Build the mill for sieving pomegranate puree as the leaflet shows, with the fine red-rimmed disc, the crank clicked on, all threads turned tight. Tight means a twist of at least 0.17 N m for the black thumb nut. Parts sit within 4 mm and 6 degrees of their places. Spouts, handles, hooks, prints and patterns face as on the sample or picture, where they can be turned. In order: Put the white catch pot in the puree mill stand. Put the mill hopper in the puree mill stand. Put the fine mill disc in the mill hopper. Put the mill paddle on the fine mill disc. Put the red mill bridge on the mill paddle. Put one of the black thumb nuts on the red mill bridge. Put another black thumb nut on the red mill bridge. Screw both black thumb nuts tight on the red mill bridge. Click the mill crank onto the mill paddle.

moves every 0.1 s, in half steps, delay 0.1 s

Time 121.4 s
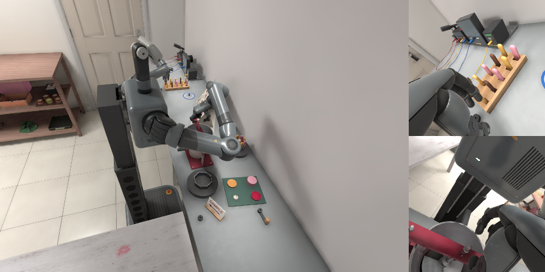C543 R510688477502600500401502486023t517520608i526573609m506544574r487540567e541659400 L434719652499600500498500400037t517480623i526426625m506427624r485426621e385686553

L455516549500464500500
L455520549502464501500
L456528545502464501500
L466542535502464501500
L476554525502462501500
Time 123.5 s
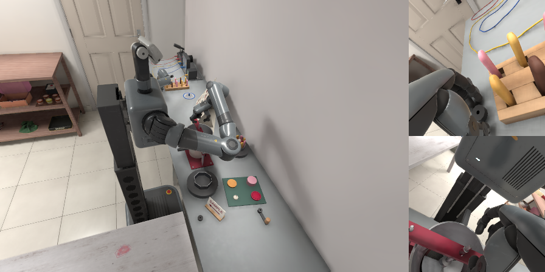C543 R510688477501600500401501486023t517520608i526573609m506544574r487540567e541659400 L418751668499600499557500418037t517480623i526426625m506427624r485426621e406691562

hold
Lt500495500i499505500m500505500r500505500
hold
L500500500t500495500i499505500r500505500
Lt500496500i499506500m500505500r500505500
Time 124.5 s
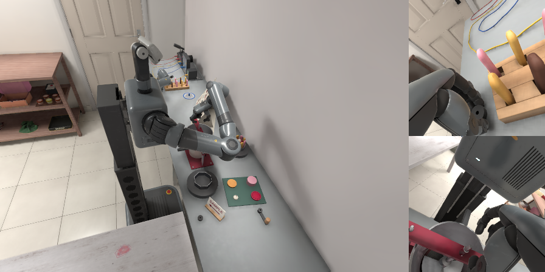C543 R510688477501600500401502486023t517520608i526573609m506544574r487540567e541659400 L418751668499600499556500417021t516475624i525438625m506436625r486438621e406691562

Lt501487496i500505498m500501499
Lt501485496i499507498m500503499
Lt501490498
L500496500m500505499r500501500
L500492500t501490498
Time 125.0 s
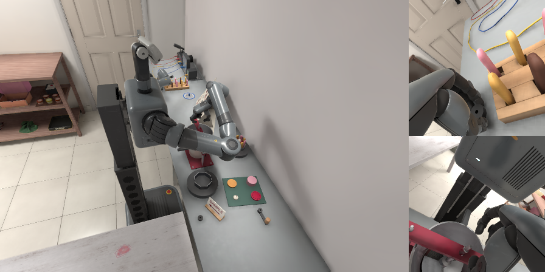C543 R510688477501600500401501486023t517520608i526573609m506544574r487540567e541659400 L418752668499600499556500417019t516472623i525437625m506435624r486441621e406691562

L500482500t501488497i499508498
L500470500
L500466500t502487497m500505498
L498470499
L498482499
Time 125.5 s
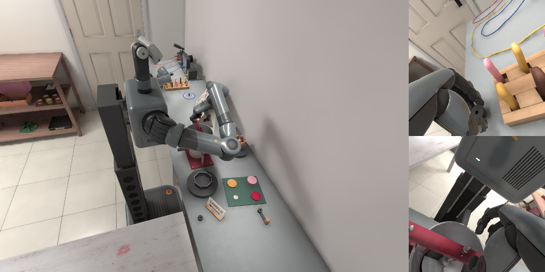C543 R510688477501600500401501486023t517520608i526573609m506544574r487540567e541659400 L418745668499600499556500417019t516472623i525438625m506436625r486442621e404690562

Li499509497
hold
hold
R500496500e501490498 L501494498
R501486498e501480498 L501484498e499482502
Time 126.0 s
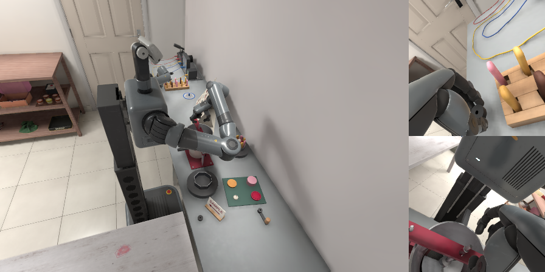C543 R510688477501600500401501486023t517520608i526573609m506544574r487540567e541659400 L418744668499600499556500417019t516472623i525438625m506436624r486442621e404690562

R501470498e501470498 L500470500e499468502
R498458499e500460500 L500458500e499460502
R498448499e502454501 L498448499e497456500
R500450500e502454501 L498448499e499456502
R500454500e500456500 L500454500e500456500
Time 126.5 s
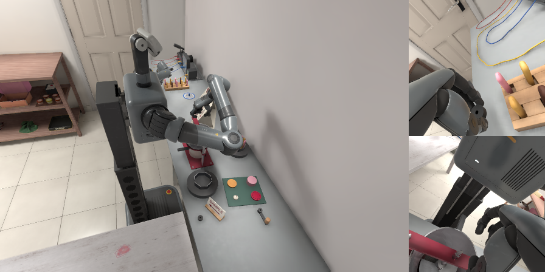C543 R510677477502600500401502486023t517520608i526573609m506544574r487540567e541650400 L418733668499600499556500417019t516472623i525438625m506436624r486442621e403682562

R500456500e500458500 L500456500e502456501
R500458500e500458500 L500456500e500456500
R500458500e500456500 L500458500e500456500
R498458499e501456498 L498458499e500458500
R501462498e500460497 L498460499e500458500
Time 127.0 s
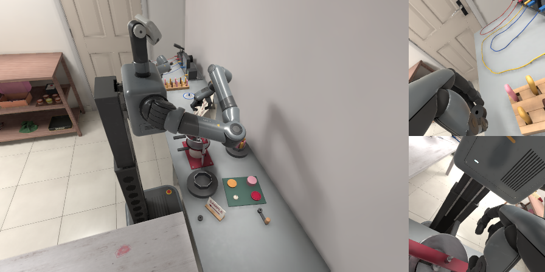C543 R510665477501600500401502486023t517520608i526573609m506544574r487540567e541638400 L418721668499600499556500417019t516472623i525438625m506436624r486442621e403669562

R501472498e500466497 L500472500e503460500
R500486500e498480499 L500486500e504478501
Le500494500
hold
Li499508498m500506498
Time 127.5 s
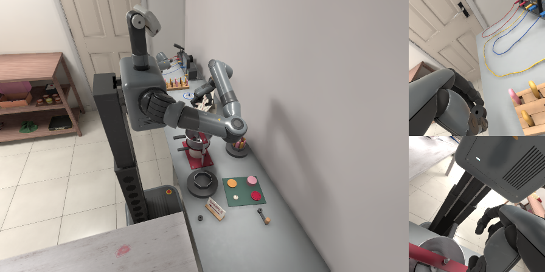C543 R510660477501600500401501486023t517520608i526573609m506544574r487540567e541631400 L418716668499600499556500417019t516472623i525438625m506436624r486442621e403662562

hold
hold
B493500500
B478500500
B463500500
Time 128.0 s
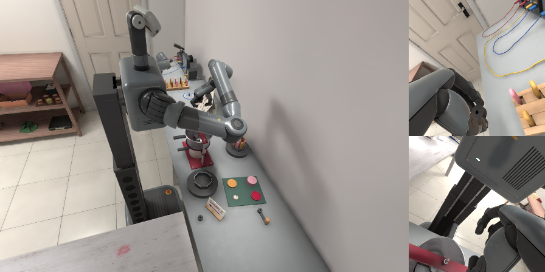C543 R510660477501600500401501486023t517520608i526573609m506544574r487540567e540631399 L417716668499600499556500417019t517472623i525438625m506436624r486442621e402662562

L486496495 B455500500
B455500500
B464500500
B480500500
hold
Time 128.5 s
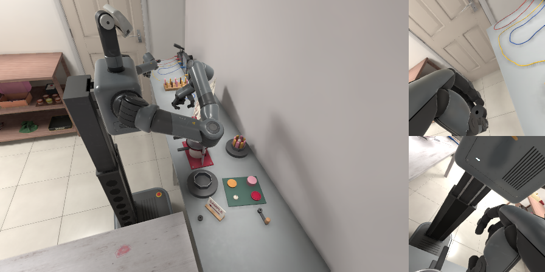C543 R485659469503600501401503486023t517520608i526573609m506544574r487540567e520631392 L393715660500600500557500418019t517472623i525438625m506436624r486442621e382662555

hold
hold
hold
hold
hold
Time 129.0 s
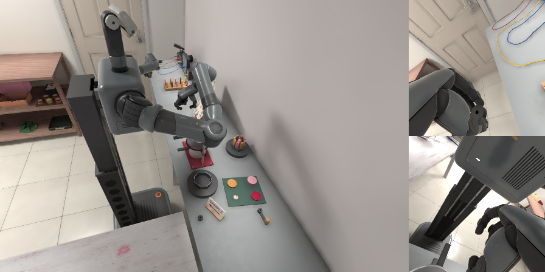C543 R489660470501600500401501486023t517520608i526573609m506544574r487540567e519631392 L396716661499600499556500417019t517472623i525438625m506436624r486442621e381662554

hold
hold
hold
hold
Rt500499502i500501503m500500502
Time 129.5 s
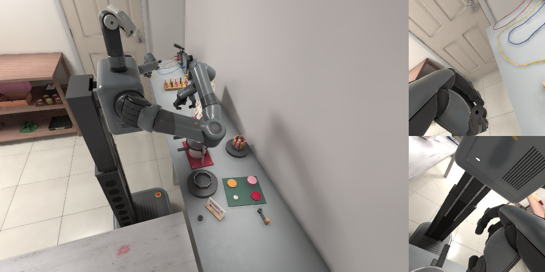C543 R489660470501600500401501486023t517520608i526573609m506544574r487540567e519631392 L396716661499600499556500417019t517472623i525438625m506436624r486442621e381662554

Rt500494508i501509511m500501514r500499506
Rt499483514i502521515m500513534r500503528
Rt500475512i502527510m500543545r498532550
Rt500475505i502521503m500554533r496559546
Rm500546515r495556524
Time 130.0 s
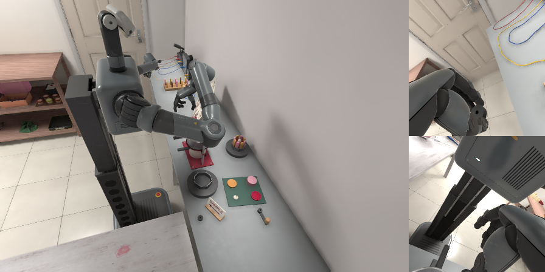C543 R488660470501600500401501486069t517499622i528600624m506569619r487555610e519631392 L395716660499600499556500417019t517472623i525438625m506436624r486442621e381662554

Rm500525501r497532505
Rt500497500i500501500m500512500r499515498
Rr499509498
Rm500502500
Rt500504501i500499500r500501500
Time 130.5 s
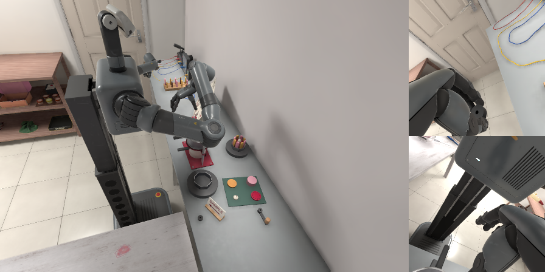C543 R488660470502600500401502486096t517487622i529606623m506607625r482605621e519631392 L395716660499600499556500417019t517472623i525438625m506436624r486442621e381662554

R504508488t500512502i499495501m500494500r501493500 L509498494500504500500
R510520470i499490501m500488500r501488500 L524494488500512500500
R521536449t500512501i499490500m500488500r501488500 L543488480500522500500
R530550427500502500500t500511500i499492499m500489500r501488500 L560484470500532500500
R536556417t500510500i499492499m500488500r501488500 L572482464500538500500
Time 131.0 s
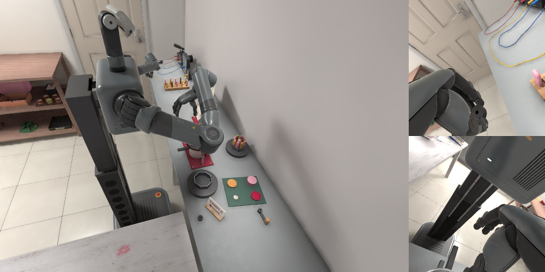C543 R491666462501600500401501486076t517501624i528593625m506595625r483594621e517633385 L402715658499600499546500411019t517472623i525438625m506436624r486442621e379663553

R535558414t500511500i499490500m500488500r501488500 L575482464500538500500
R533560417500502500500t500512500i499489500m500488500r501488500 L573484467498538499500
R530558417t500510500i499489500m500488500r501494500 L570484468498538499500
R530558417t500499500i500500499m500499500r500497500e459488429 L568484463498538499500
R527558415497502500500t500505499i500497499m500498499r500496500e458484433 L565484457500536500500
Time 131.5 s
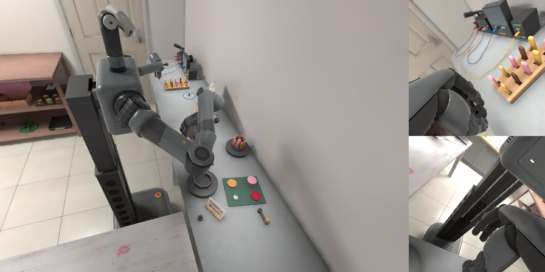C543 R500682438501600501401501488043t517517624i526578625m506577625r485577621e507635361 L422710648499600499511500401019t517472623i525438625m506436624r486442621e375664549

R525560414t500502500i500496500m500497500e459484441 L562484451501536498500e480494493
R525560414t500504500 L558484446498538499500e478492493
R525558414t500500499i500500501m500500501 L555484444498538499500e480492493
R522558414500502500500t500508499i500497500m500498500 L555486441498538499500e483494492
R522558414t500501500i500499500m500499500 L555488441498536499500e484492495
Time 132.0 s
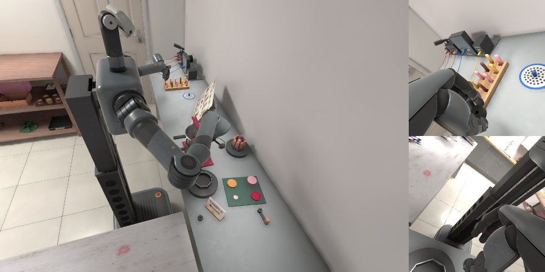C543 R507699414500600500401500489039t517520623i526575625m506575625r485574621e496631346 L439705634499600500476500403019t517472623i525438625m506436624r486442621e370662547

R521560413 L553488440500536500500
R519560412498502499500 L553486440500538500500
R516558412t500498500 L551486439498538499500
R516558412500502500500 L548486436498538499500
R516558412 L545486434498538499500
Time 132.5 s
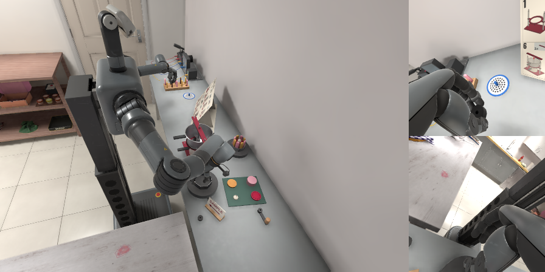C543 R512715390500600500400500491037t517521623i526574625m506574625r485574621e487627338 L454702618499600500443499418019t517472623i525438625m506436624r486442621e367660547

R514558412 L542488431498538499500
R511560413498502499500 L539488429500536500500
R509568422 L537488428500538500500
R508576436 L536488429498538499500
R504572458 L536490429497538500500
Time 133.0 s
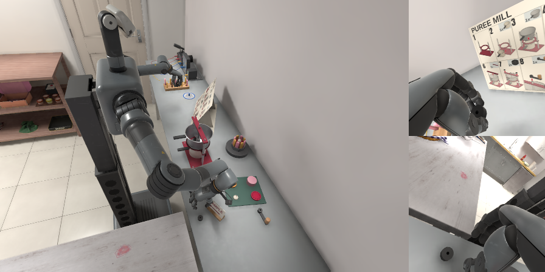C543 R515733367499600500400499492037t517520623i526574625m506574625r485574621e483630336 L465698599499600500418500443019t517472623i525438625m506436624r486442621e365657547

R502556481 L536490429499536502500
R501532496 L536488429500536500500
L534488428498538499500
R499500502 L533488427498538499500
R499500502 L533488427500538500500
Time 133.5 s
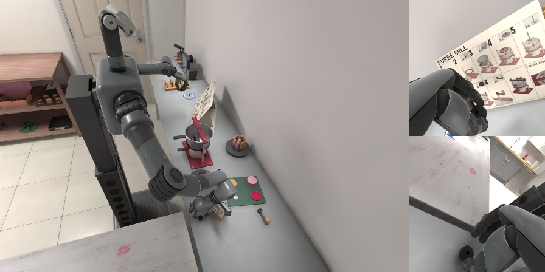C543 R516743363500600499400500492037t517520623i526574625m506574625r485574621e483637338 L475695579499600500403499476019t517472623i525438625m506436624r486442621e366654551

L533490427500538500500
L531490426497536500500e523484525
L530490425497536500500i500507498m500506497
L525490424500538500500
L524490423500538500500
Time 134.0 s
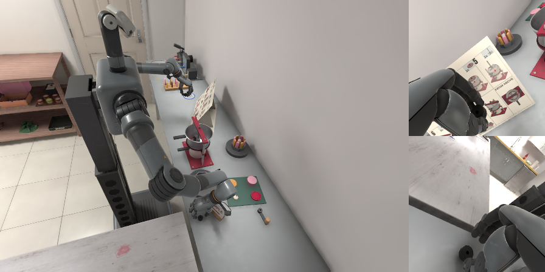C543 R516743363500600499400500492037t517520623i526574625m506574625r485574621e483637338 L484693558499600500401499511019t517472623i525438625m506436624r486442621e372650557

L524490423498538499500
L524490423498538499500
L524490423500536500500
L524492423500536500500
L525490421497538500500
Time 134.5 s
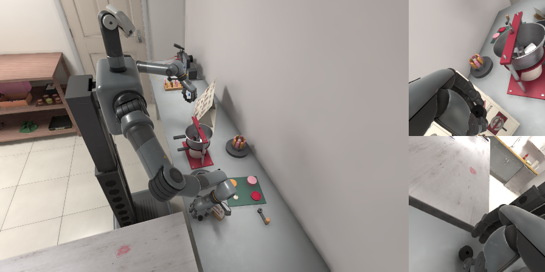C543 R516743363500600499400500492037t517520623i526574625m506574625r485574621e483637338 L491690536499600501411499546019t517472623i525438625m506436624r486442621e382649563

L524490423497538500500
L524490423498536499500
L524490423500536500500
L524490423500538500500
L522494424498536499500
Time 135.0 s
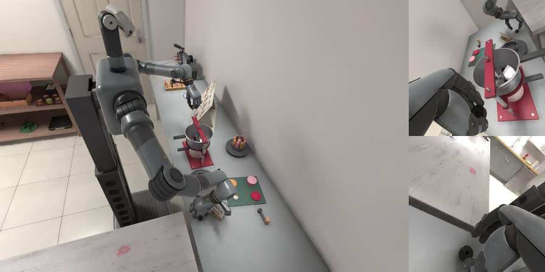C543 R516743363500600499400500492037t517520623i526574625m506574625r485574621e483637338 L498688515499600500433499574019t517472623i525438625m506436624r486442621e400652566

L519500429497534500500
L511508448500524500500
L505516476500510500500
L500516497498502499500
L498510503
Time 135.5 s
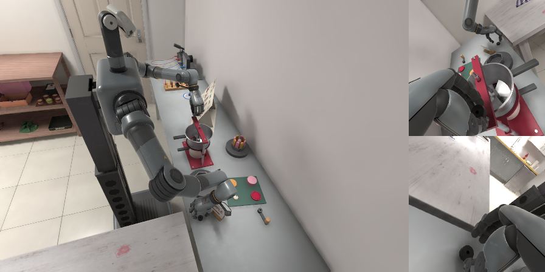C543 R516743363500600499400500492037t517520623i526574625m506574625r485574621e483637338 L502690501498600500451499587019t517472623i525438625m506436624r486442621e415656564

L499504502
hold
hold
hold
hold
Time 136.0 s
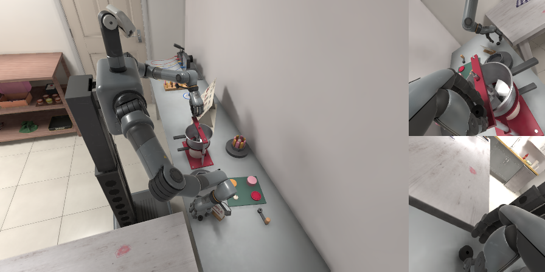C543 R516743363500600499400500492037t517520623i526574625m506574625r485574621e483637338 L501691501499600500451500587019t517472623i525438625m506436624r486442621e414657564

L499500502
L499502502
L502506501499500502500
L502510501
L502510501
L500510500
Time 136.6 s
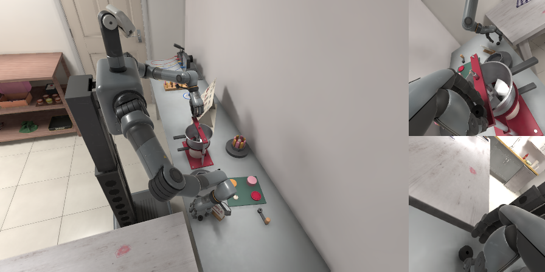C543 R516743363500600499400500492037t517520623i526574625m506574625r485574621e483637338 L502692502498600499450500587019t517472623i525438625m506436624r486442621e414657563

L498510499
L500510500
L500508500
L500506500
hold
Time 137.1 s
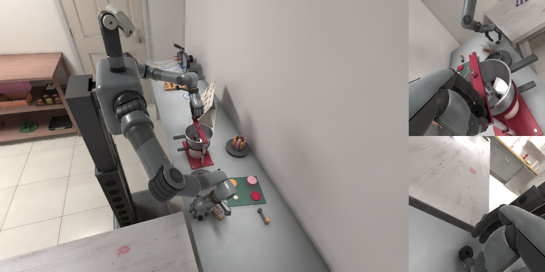C543 R516743363500600499400500492037t517520623i526574625m506574625r485574621e483637338 L502694502498600499451500587019t517472623i525438625m506436624r486442621e414658563

hold
R500510500499502502500
R500520500
R500528500
R500530497
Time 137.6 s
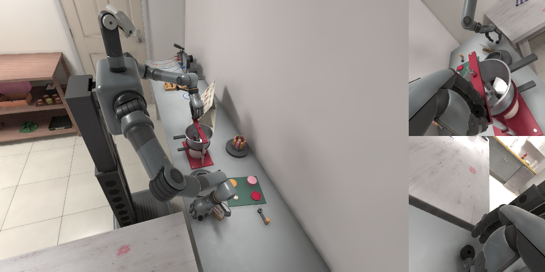C543 R516746363499600499400499493037t517520623i526574625m506574625r485574621e483639339 L502695502498600499451500587019t517472623i525438625m506436624r486442621e414658563

R500526500
R500518500
hold
hold
Rt500502500i500497500m500496500r500497500
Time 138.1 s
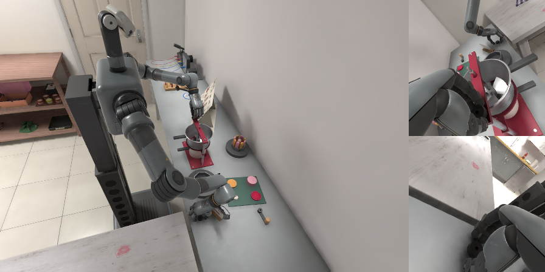C543 R516751363499600499400499493037t517520623i526574625m506574625r485574621e484643341 L502695502498600499451500587019t517472623i525438625m506436624r486442621e414658563

R500500500t500505500i499495500m500494500r500495500
Ri499494500m500494500r500495500
Rt500504500i499494500m500494500r500495500
Rt500504500i499494500m500494500r500495500
Ri499494500m500494500r500495500
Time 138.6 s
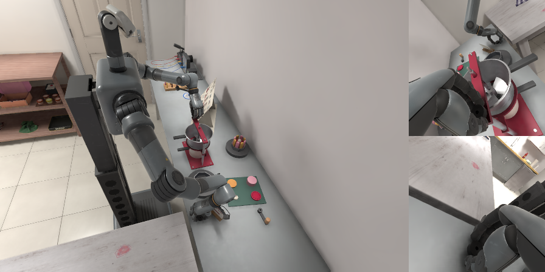C543 R516751363499600499400499493026t517525623i525567625m506567625r486568621e484643341 L502695502498600499451500587019t517472623i525438625m506436624r486442621e414658563

Rt500501500i499494500m500497500r500495500
Rt500499500i499494500m500500499r500495500
Rt500504499i500498499m500497499r501493500
Rt501510498i500497499m500496499
Rt501511498i500497498m500496499
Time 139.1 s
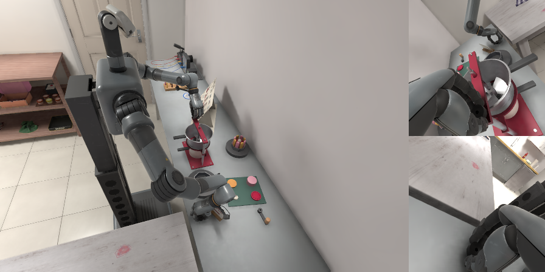C543 R516751363499600499400499493021t517524624i525561625m506563625r486560621e484643341 L502695502498600499451500587019t517472623i525438625m506436624r486442621e414658563

R500496500t501511498i500496499
R500488500i500495498m500496498
R500476500m500495498
R500466500e504468491
R499468502e502472491
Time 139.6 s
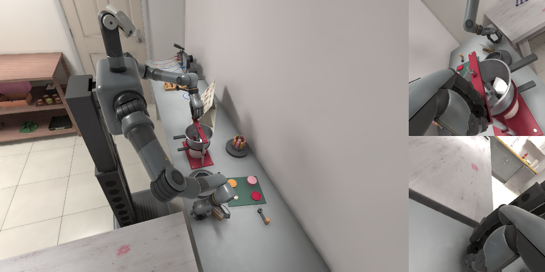C543 R516748363499600499400499493019t517527624i525561625m506563625r487556621e484641340 L502695502498600499451500587019t517472623i525438625m506436624r486442621e414658563

R502476501
R498488499
R500496500
hold
hold
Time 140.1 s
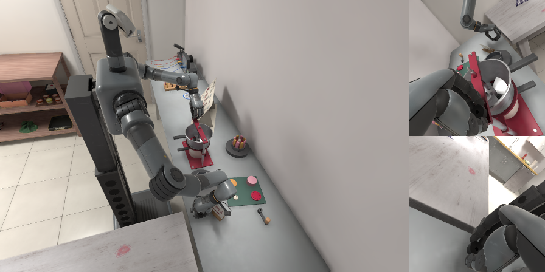C543 R516743363499600499400499493019t517527624i525561624m506563625r487556621e484637338 L502695502498600499451500587019t517472623i525438625m506436624r486442621e414658563

R500484510500502500500
R502464521500506500500
R502442534500508500500
R499428547502510501500
R501428558502510501500t501511497
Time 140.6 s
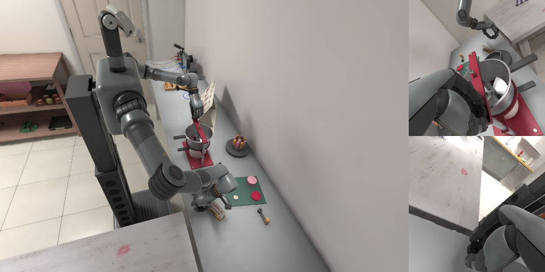C543 R516734369499600499400499497019t517527624i525561624m506563625r487556621e484633337 L502695502498600499451500587019t517472623i525438625m506436624r486442621e414658563

R502436567500510500500t501512497i500494499m500494498
R502444574500512500500t501514496i499493498 Lt500487497
R502450577502512501500
R502450580502510501500t501511497i500494498
R501450581500510500500t501513497i499493498m500493497
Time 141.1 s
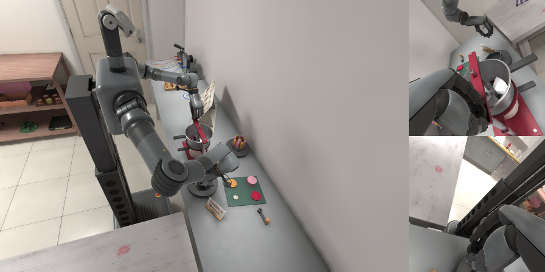C543 R516717388500600499400500508018t517527623i525561625m506563625r487556621e486628337 L502695502498600499451500587019t516472623i525438625m506436624r486442621e414658563

R501450581500512500500t501509498i500495499m500494498
R501450581502512501500e527502521
R501450581502510501500i500495498e531506526
R502452580500510500500t500510498
R501452581500510500500
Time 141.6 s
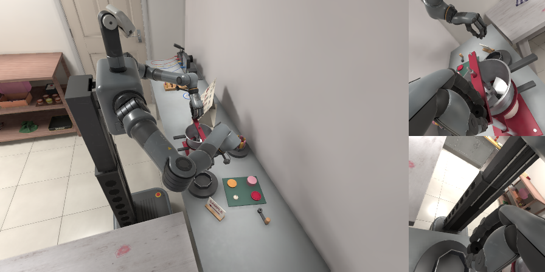C543 R517704411500600499402500518019t517527623i525561625m506563625r487556621e492629342 L502695502498600499450500587019t516472623i525438625m506436624r486442621e414658563

R501450581502512501500
R502450580503512500500
R502452580501510498500
R502458584500510500500t501510498i500496499
R502468587502510501500
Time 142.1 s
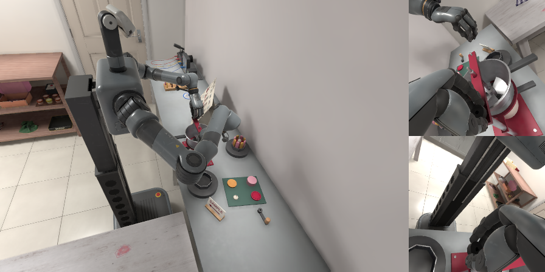C543 R518690433500600499404501528019t516527624i525561624m506563625r487556621e501633352 L502695502498600499450500587019t516472623i525438625m506436624r486442621e414658563

R502486584502510501500t501511498
R502502574500510500500t501510498e527514551
R500514543t501511497
R500518513t501512497i500494498m500494497 Lt502487497
R500514500t501510497i500495498
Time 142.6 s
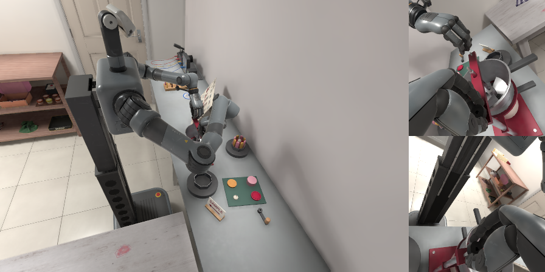C543 R518689451500600499406500535019t517527624i525562625m506563625r487556621e509638365 L502695502498600499451500587019t516472623i525438625m506436624r486442621e414658563

R500508497i500495499
Rt501510498i500496499
R500500500
hold
hold
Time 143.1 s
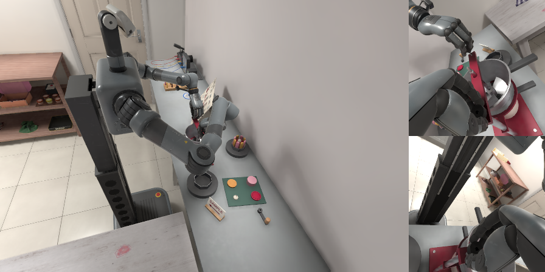C543 R518691450500600499406500535019t517527624i525561625m506563625r487556621e508639365 L502695502498600499451500587019t516472623i525438625m506436624r486442621e414658563

R500500500
R499502502501500498500
R499506502
R499510502
R499510502
R500510500
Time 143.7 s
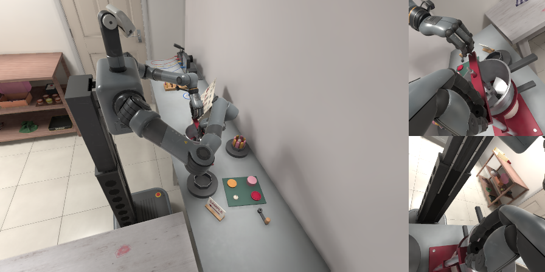C543 R518692451501600500406501535019t517527624i525561625m506563625r487556621e508639365 L502695502498600499451500587019t516472624i525438625m506436624r486442621e414658563

R500510500
R500510500
R500510500
R500508500
hold
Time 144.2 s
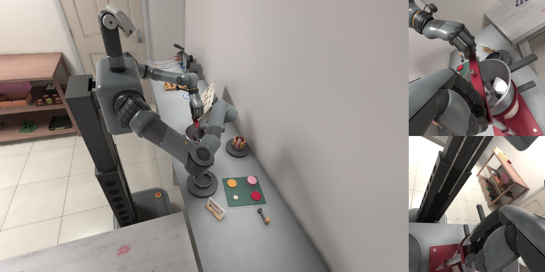C543 R517695451501600500406501535019t517527624i525561625m506563625r487556621e508640365 L502695502498600499451500587019t516472624i525438625m506436624r486442621e414658563

hold
L499502502501500498500t502482495i499509497m500507498
L499504504i499510497m500506498
L500504503501500498500t501494499i500503499m500502499
Lt500501500i500499500m500500499r500499500
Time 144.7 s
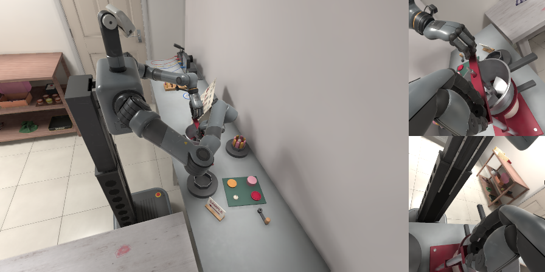C543 R517695451501600500406501535019t517527624i525562625m506563625r487556621e508641365 L501695502499600500451500587018t516471623i525438625m506436624r486442621e414658563

Lt500502500i500499500m500499500r500498500
Lt500503500i500499500m500499500r500497500
Lt500503500i500498500m500498500r500497500
Lt500506500i501493500m500494500r499493500
Lt500504500i501491499m500493500r499490500
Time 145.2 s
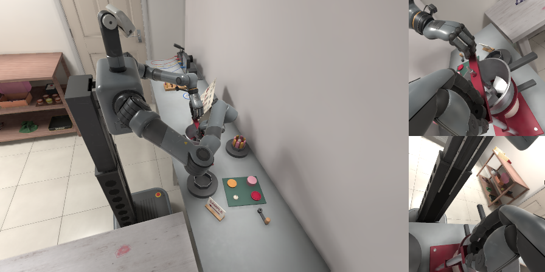C543 R517695451501600500406501535019t517527624i525562625m506563625r487556621e508641365 L501695502500600500451500587025t516475624i525435625m506433624r486439621e413658563

Lt500502500i501494499m500496500r499491500
Li500498500m500500501
L500500500500496500500
L500500500500482500500i500501500m500501500r500499500
L500500500500462500500
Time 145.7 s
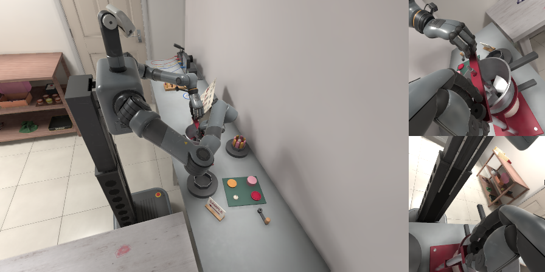C543 R517695451501600500406501535019t517527624i525562625m506563625r487556621e508641365 L502695502499600500448500585034t516478624i526428625m506429625r485429621e413658563

L498500499500440500500e465528483
Rt501512497i500494499 L500498497501422498500
Rt500510497i500495499 L500498497501414498500
L502500497500414497500
L502500497500412497500
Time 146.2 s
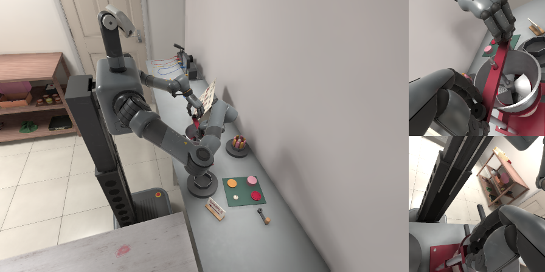C543 R517695451501600500406501535019t517527623i525562625m506563625r487556621e508641365 L501695502499600500407499536033t516478624i526428624m506429624r485428621e405666557

L501500498500412500500
L500502500500412500500
L500502500501416498500t500497500i500502500m500502500r500503500
L501500498503432500500t500495500i500504500m500505500r500505500
L501500498502450501500t500495500
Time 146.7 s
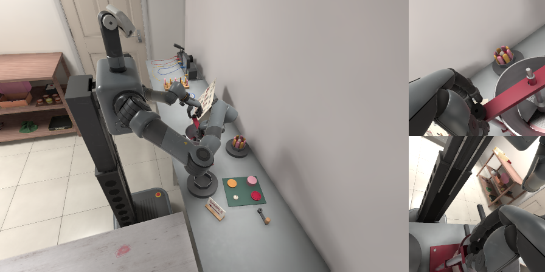C543 R517695451501600500406501535019t517527623i525561625m506563625r487556621e508641365 L501696502500600499409500458031t516477624i526429624m506430624r485430621e409681540

L500500500500472500500t500495500i500504500m500505500r500505500
Lt500496500i500504500
Rt501511498 Lt501497499i500501500m500501500r500504500
Rt501510498 Lt502486496i500506498m500504498
Rt500507499i500497499m500496499 Lt502478492i499511496m500507497
